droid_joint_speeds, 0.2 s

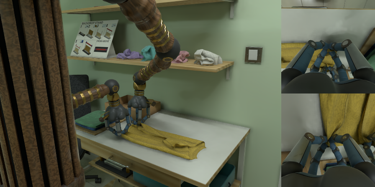R joints -4 61 -103 53 79 -65 -73, 626 140 30, -11 1 -99, -70 71 8, 9, tips 0 -15 174, 13 1 173, 1 14 174, -12 -1 173. L joints -8 -14 -7 112 -5 -90 -30, 459 140 31, 15 1 -99, -70 71 -10, 8, tips 0 14 174, 10 3 173, 0 -14 174, -14 0 174. Torso joints 521. Base. Camera -436 -726 617, 75 59 -28, 61 -79 -4

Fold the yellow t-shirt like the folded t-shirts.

[0.39, 0.11, -0.11, 0.66, -0.25, 0.02, 0.33, 1.00, 0.000, 0.000, 0.000, 0.000, 0.000, 0.000, 0.000, 0.000, 0.000, 0.000, 0.000, 0.000, -0.08, 0.04, -0.12, 0.18, -0.18, -0.24, 0.15, 1.00, 0.000, 0.000, 0.000, 0.000, 0.000, 0.000, 0.000, 0.000, 0.000, 0.000, 0.000, 0.000, 0.000, 0.000, 0.000, 0.00]
